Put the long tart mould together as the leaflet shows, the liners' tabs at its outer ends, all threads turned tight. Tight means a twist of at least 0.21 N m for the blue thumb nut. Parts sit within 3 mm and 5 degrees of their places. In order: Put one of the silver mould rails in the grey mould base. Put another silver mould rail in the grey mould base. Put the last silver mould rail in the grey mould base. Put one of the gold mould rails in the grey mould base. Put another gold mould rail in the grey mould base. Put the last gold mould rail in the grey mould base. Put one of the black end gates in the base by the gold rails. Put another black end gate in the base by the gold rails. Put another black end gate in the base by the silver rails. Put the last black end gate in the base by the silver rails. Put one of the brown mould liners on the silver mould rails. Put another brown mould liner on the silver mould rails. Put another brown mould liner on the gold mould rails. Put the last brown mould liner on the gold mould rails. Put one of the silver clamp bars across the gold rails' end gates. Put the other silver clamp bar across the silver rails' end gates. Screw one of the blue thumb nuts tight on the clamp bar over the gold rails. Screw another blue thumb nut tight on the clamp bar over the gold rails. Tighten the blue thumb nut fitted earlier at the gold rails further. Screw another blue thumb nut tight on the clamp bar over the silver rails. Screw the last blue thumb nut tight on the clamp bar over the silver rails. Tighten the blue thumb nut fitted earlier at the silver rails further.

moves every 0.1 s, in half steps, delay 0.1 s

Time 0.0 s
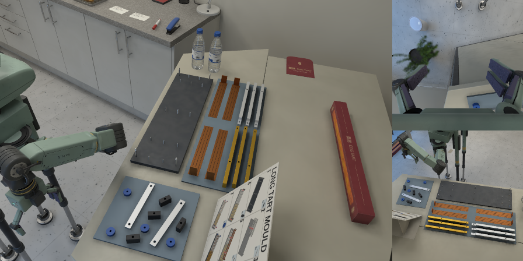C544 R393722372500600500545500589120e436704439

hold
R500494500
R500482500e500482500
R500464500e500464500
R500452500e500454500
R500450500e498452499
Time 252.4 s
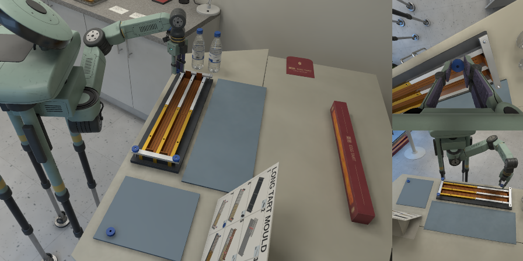C544 R490712565500600499560501580026e403678555

R523502583503424499500
R519508561503444499500
R513512538503464499500
R508510517501484498500
R504504505501496498500
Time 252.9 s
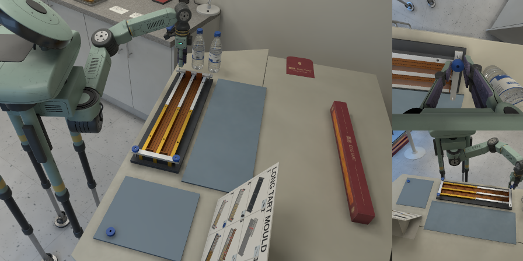C544 R494713582500600500511500599026e411678555

hold
hold
hold
hold
R502498497
hold
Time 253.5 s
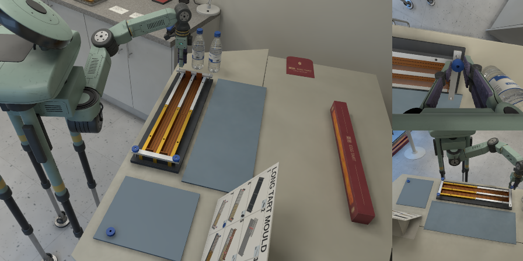C544 R494714582500600500511500599026e411678555

hold
hold
R499502502
R496504502
R493506500
R493506500
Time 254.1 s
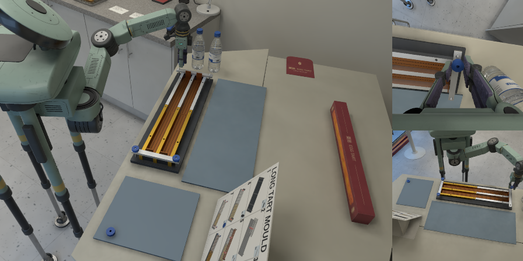C544 R494714582500600500511500599026e411678555

R492506502
R489506502
R490506500
R496508499
R500510500
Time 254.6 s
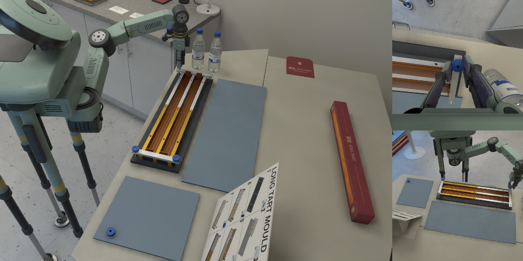C544 R491716582500600500512500599026e408679556

R500512500
R500512500
R500512500
R500510500
R500506500
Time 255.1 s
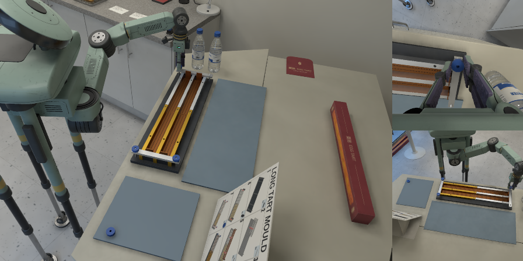C544 R491719582500600500511500599026e408680556

hold
hold
R500502500500544500505
R500502500500588500500
R500502500500604500500
R500502500500606500500
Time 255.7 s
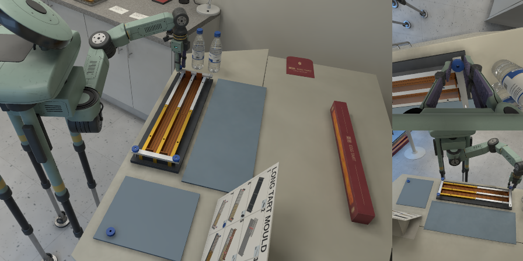C544 R491719582500600500550500587026e408682557

R502502501500610500500
R502502501500608500500
R502502501500608500500e500502500
R502502501500606500500
R502502501500608500500
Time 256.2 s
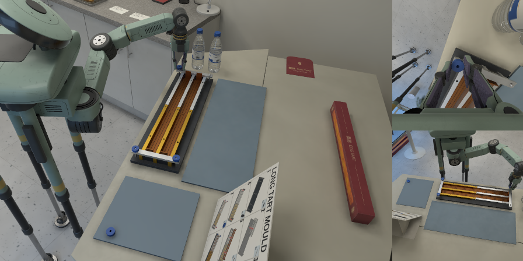C544 R491719582500600500600500505026e408685558

R503502499500608500500
R503502499501608498500e497490498
R503502499501610498500
R503502499500610500500
R503502499500608500500
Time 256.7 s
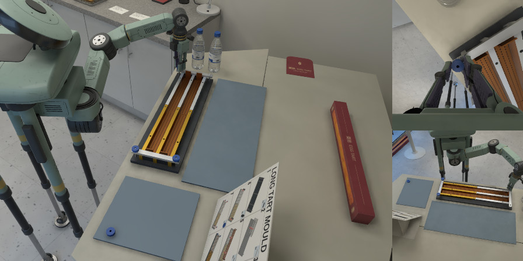C544 R491719582500600500559500419026e408685558

R503502499500606500500e499490497
R503502499498608499500
R504502498500610500500
R504502498500608500500
R504502498500608500500e498490496
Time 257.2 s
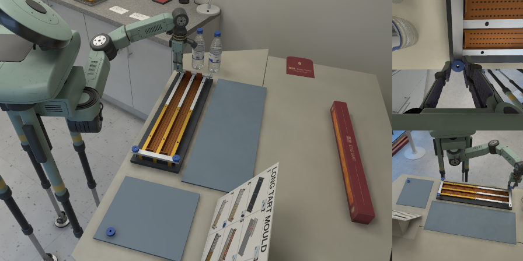C544 R491719583500600500464500407026e408686558

R502500497498608499500
R502500497498608499500
R502500497500610500500
R502500497500608500500e499490497
R502500497500608500500
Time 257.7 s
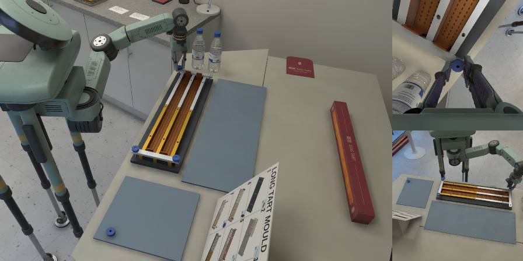C544 R491719583500600500402500479026e409686559

R501500498500610500500
R501500498499606502500
R501500498499608502500
R501500498500598500510
R498500499500548500507
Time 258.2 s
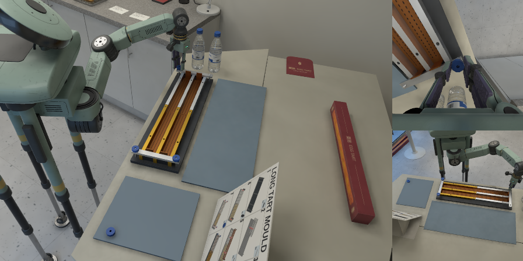C544 R491719582500600500429500570026e409687559

R498500499500490500500
R499500502500436500500e496486495
R499500502500404500500
R500500500500390500500
R500500500500388500500
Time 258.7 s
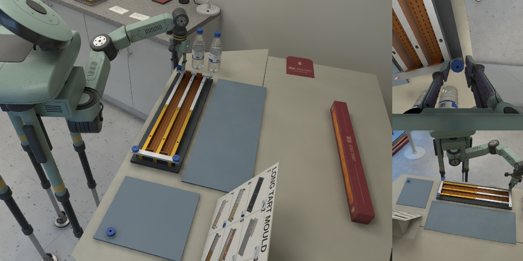C544 R491719582500600500408500539033e408686558

R500500500500388500500
R500500500498386499500
R500500500500388500500
R500500500500388500500
R500500500500386500500
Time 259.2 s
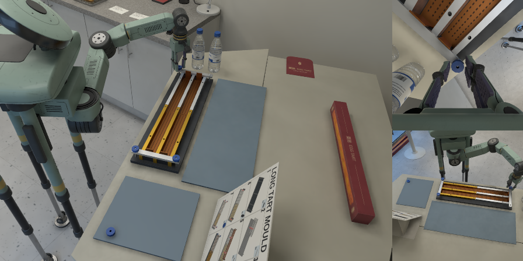C544 R491719582500600500420500440033e408682557

R500498500500386500500e497494498
R499500502500386500500
R500502500500388500500e497494498
R498500499500386500500e499506502
R500498500500386500500
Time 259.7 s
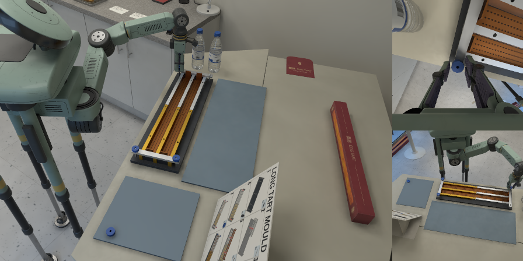C544 R491719582500600500512500401033e407679556

R500500500500388500500
R500500500500386500500e500498500
R500500500500388500500e501510506
R500502500500388500500
R500500500500386500500e500500500
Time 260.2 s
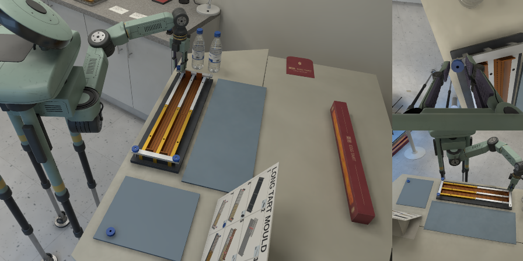C544 R491719582500600500592500460033e407680556

R500498500500386500500e502504501
R500500500500388500500
R500500500500388500500e500500500
R500500500500388500500e502508504
R500500500500388500500
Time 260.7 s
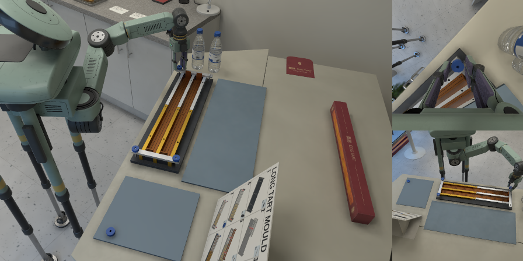C544 R491719582500600500580500560033e407679556

R500500500500388500500e499494497
R500500500500396500500
R500500500500434500500
R500500500500474500500
hold
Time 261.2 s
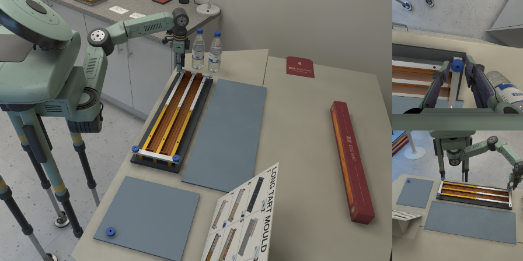C544 R491719582500600500512500599033e407678555

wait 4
R499500502
hold
hold
hold
R500500500500516500489
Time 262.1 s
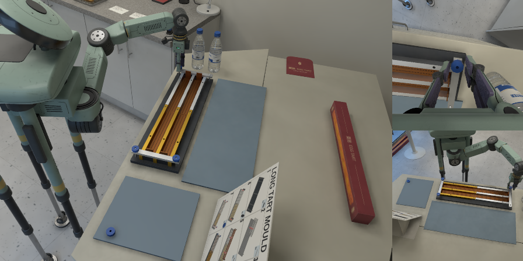C544 R491719583500600500511500599033e407678555

R500500500500536500500
R500500500500568500500
R500500500500594500500
R500500500500608500500e505526511
R500500500500614500495
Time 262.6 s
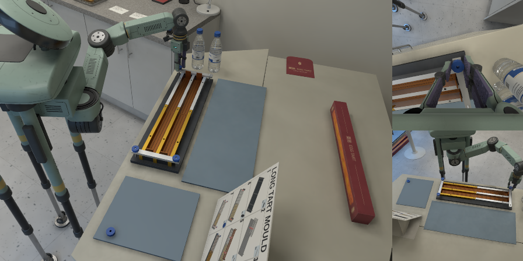C544 R491719582500600500554500584026e407680556

R500500500500614500500
R500500500500612500500
R500500500500614500500
R500500500500614500500e497502501
R500500500500612500500e497492498
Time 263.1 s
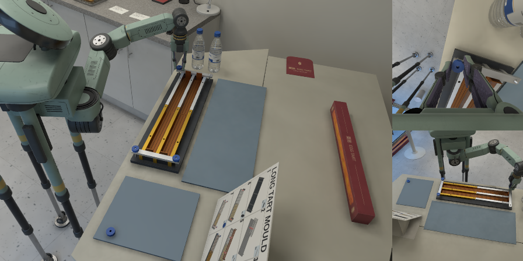C544 R491719582500600500600500495026e408685558

R500500500500612500500
R500500500500616500500
R498500499500614500500e500502500
R498500499500614500500e497492498
R498500499500612500500
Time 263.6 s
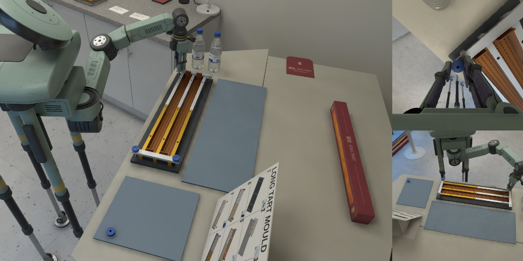C544 R491719583500600500545500411026e408686558

R498500499500612500500
R498498499500614500500e499494497
R498498499500614500500
R497498501500612500500
R497498501500612500500e505504503
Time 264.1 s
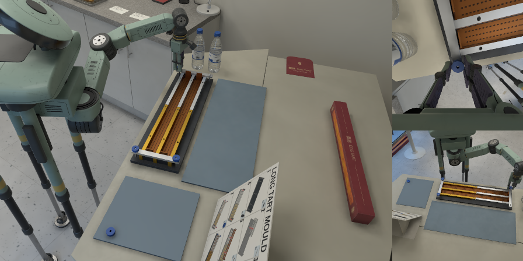C544 R491719582501600500446500416026e408685558

R497498501502614501500e498488496
R497498501502612501500
R497498501500614500500e502502501
R497498501500614500500
R497498501502612501500e498488496
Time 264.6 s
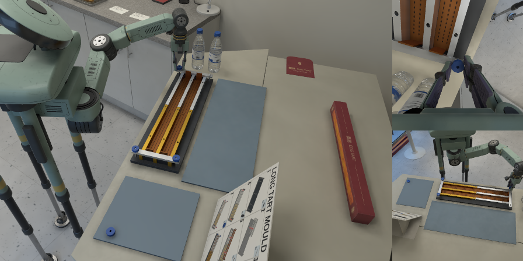C544 R491720582500600500400500506026e408686558

R499498502500612500500
R499498502500600500510
R499498502502552501507
R500498500502492501500
R501500498500436500500
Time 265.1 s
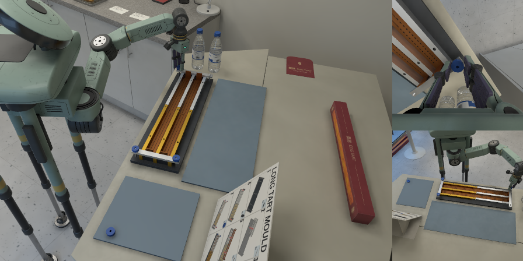C544 R491719583500600500438500579030e408686558

R500502500500404500500
R499500502500390500500e493478493
R500500500500388500500
R500500500500386500500
R500500500500388500500
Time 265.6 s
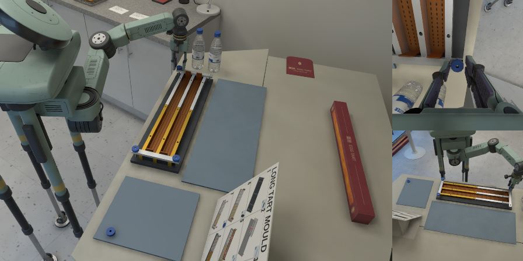C544 R491719582500600500400500508033e408682557

R500498500501388498500
R500500500501388498500e497500501
R500500500500386500500
R500500500498386499500e500498500
R500500500500388500500e499506502
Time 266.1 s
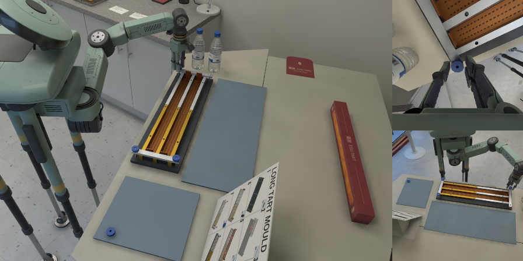C544 R491719582500600500443500418033e407679556

R500500500500388500500
R500500500500390500500e499496497
R500500500500386500500e499506502
R500500500500388500500
R500500500500386500500e498496499
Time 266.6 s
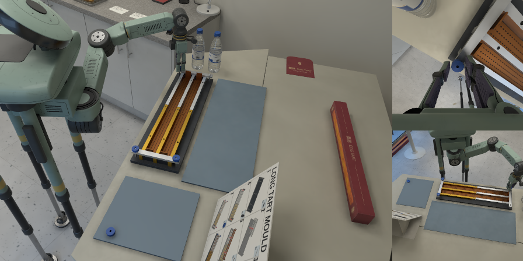C544 R491719582500600500542500409033e407680556

R498500499500386500500e501506503
R500500500500388500500
R499500502500388500500e501496498
R500500500500388500500e501506503
R500500500500386500500
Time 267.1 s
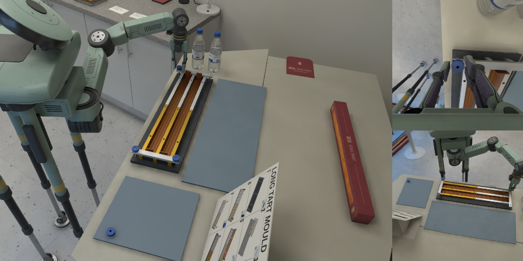C544 R491719582500600500600500490033e407679556

R500500500500386500500e501494498
R500500500500384500500e502504501
R500500500500388500500
R500500500500386500500e499492497
R500498500500392500500e498496499
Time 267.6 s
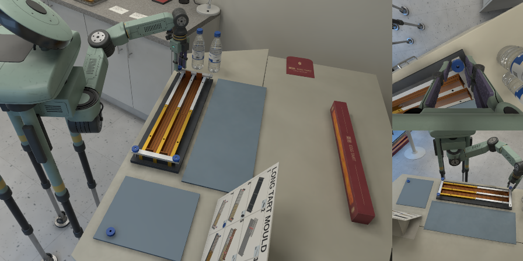C544 R491719582500600500559500581033e407679556

R500500500500434500500
hold
hold
R501500498498500499500
hold
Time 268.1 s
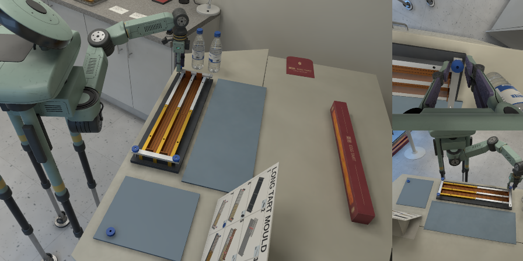C544 R491719582500600500511500599033e407679556

R500500500500502500489
R500498500500516500500
R500500500500536500500
R500500500500568500500
R500500500500596500500
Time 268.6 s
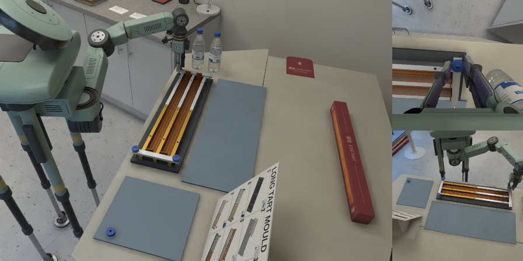C544 R491719582500600500524500597027e407679556

R500500500500608500494
R500500500500612500500
R500500500500612500500
R500500500500612500500
R500500500500614500500
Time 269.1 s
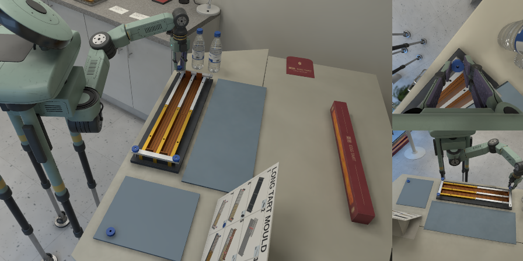C544 R491719582500600500593500536026e408684558

R500500500500616500500e498498499
R500500500500612500500
R500500500500612500500
R500500500500614500500
R498500499500612500500e497492498
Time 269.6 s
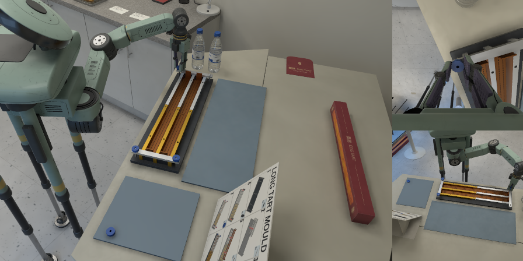C544 R491719582500600500577500437026e408685558

R498500499500614500500
R498500499500612500500
R498500499500612500500e500498500
R498500499500612500500e499488497
R498500499500612500500
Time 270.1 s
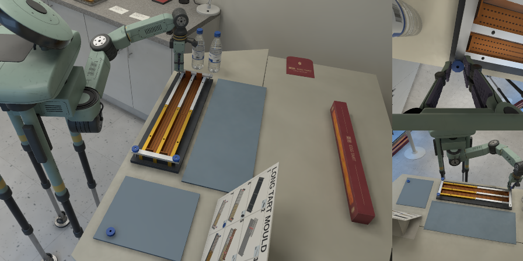C544 R491719582500600500484500401026e408685558

R498500499500612500500
R498500499500612500500e500498500
R498500499500614500500e499488497
R498500499500614500500
R500500500500612500500
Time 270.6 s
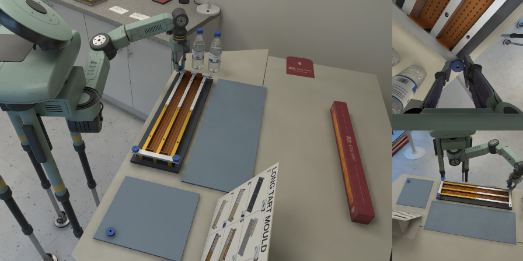C544 R491719582501600500407500464026e408685558

R500500500500614500500e501494498
R500500500500614500500
R500500500500614500500
R500500500500604500510
R500500500500552500507
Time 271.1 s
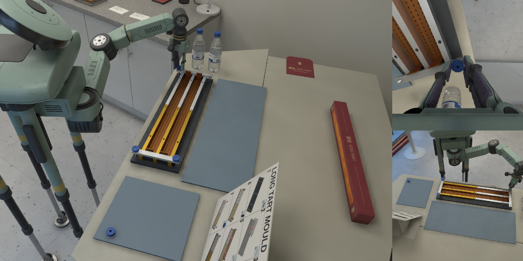C544 R491719582500600499422500562026e408686558

R500500500500488500500
R500500500500436500500
R500500500500404500500e494480494
R500500500500390500500
R500500500500388500500
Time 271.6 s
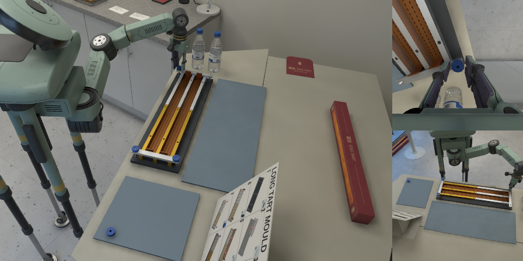C544 R491720582500600500412500548033e408685558

R500500500500386500500
R500500500500388500500
R499500502500386500500
R500500500500390500500e498492496
R500500500500388500500e500500500
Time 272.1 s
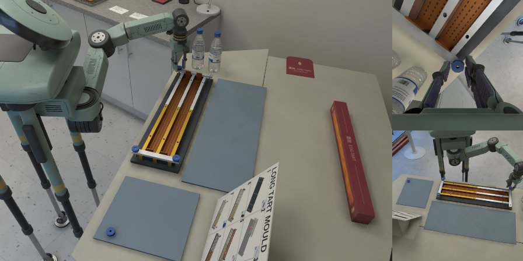C544 R491720582500600500414500448033e407680556

R500500500500388500500
R500500500500384500500e500500500
R500500500500388500500e501508503
R500500500500388500500
R499500502500388500500e498498499
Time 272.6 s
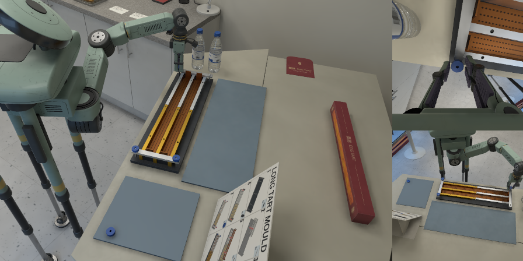C544 R491720582500600500502500400033e407680556

R498498499500388500500e499506502
R500500500500386500500
R500502500500388500500e500500500
R500500500500388500500e501504503
R500500500500390500500
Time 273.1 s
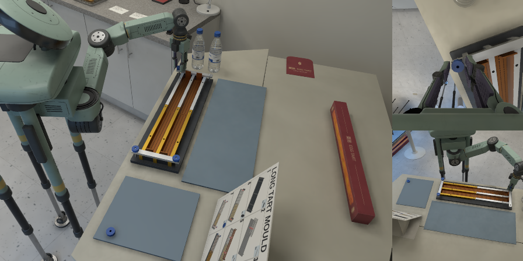C544 R491720582500600500588500452033e407680556

R500500500500386500500e499492497
R500500500500384500500e502504501
R500498500500388500500
R500500500500388500500e498498499
R500500500500386500500e501506503
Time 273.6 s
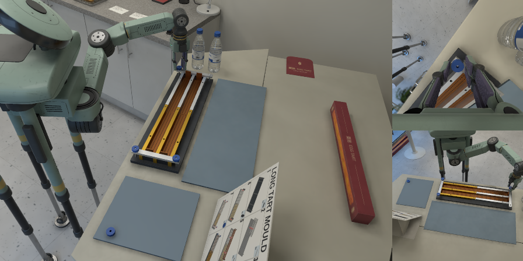C544 R491720582500600500586500550033e407679556

R500500500500386500500
R500500500500394500500
R500500500500434500500
hold
R500500500500496500500
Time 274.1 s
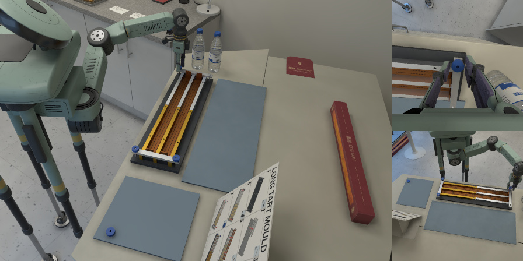C544 R491719582500600500513500599033e407677555

hold
hold
R500500500500516500489
R500500500500536500500
R500500500500568500500
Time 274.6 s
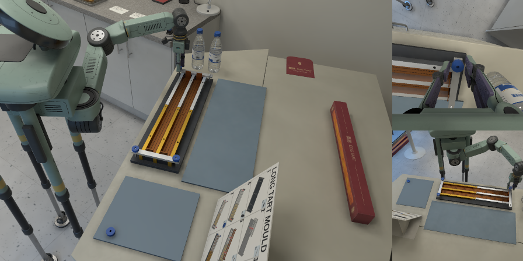C544 R491719582500600500515500599033e407677555

R500502500500596500500e502528511
R500502500500610500500
R500500500500614500500
R500500500500612500494
R500500500500612500500
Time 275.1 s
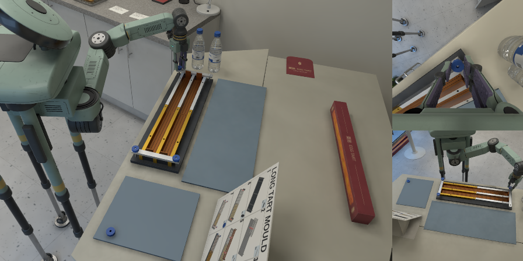C544 R491719582500600500584500554026e407683557

R500500500500612500500
R501500498500612500500
R501500498500612500500e501494498
R500500500500612500500
R500500500500614500500
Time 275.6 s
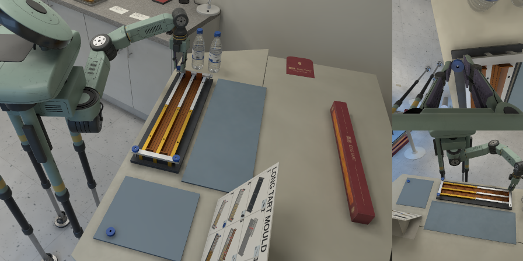C544 R491719582500600500589500455026e408685558

R500500500500612500500e500498500
R498500499500614500500e499488497
R498500499500612500500
R498500499500612500500
R498500499500614500500e502500501
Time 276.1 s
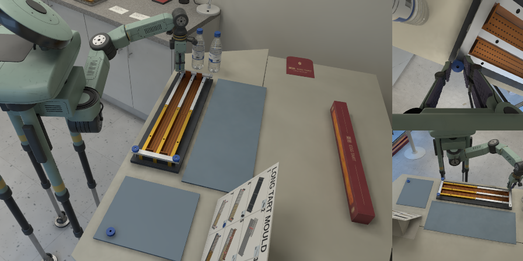C544 R491719582501600500506500400026e408685558

R498500499500614500500e499490497
R498500499502614501500
R498500499502614501500
R500500500500614500500e498496499
R500500500500612500500
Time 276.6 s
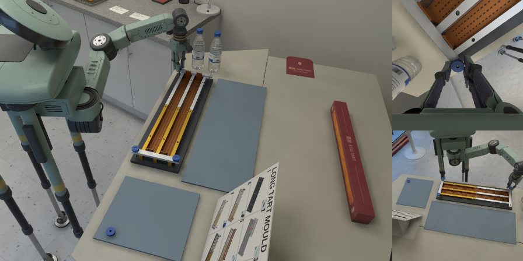C544 R491720582500600500416500445026e408686558

R500500500500614500500
R500500500500612500500e502508501
R500500500500616500500e498490496
R500500500500614500500
R500500500500606500500
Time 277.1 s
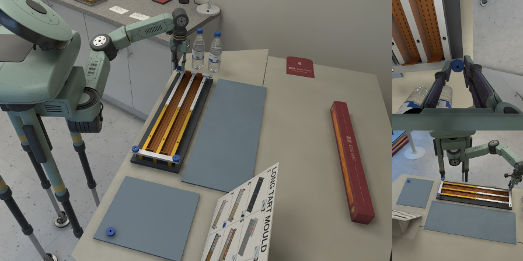C544 R491720582500600500411500545026e408685558

R500500500500566500500
R500500500500524500500
hold
hold
R500500500500492500510
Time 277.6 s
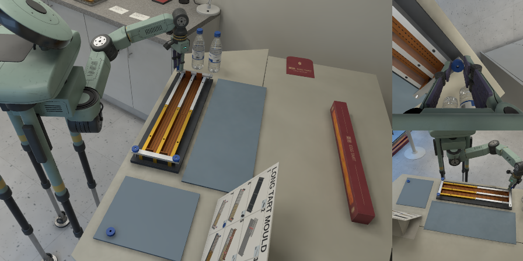C544 R491720582500600500443500583026e409687559

R500500500500486500507e499490497
R500500500500490500500
hold
hold
hold
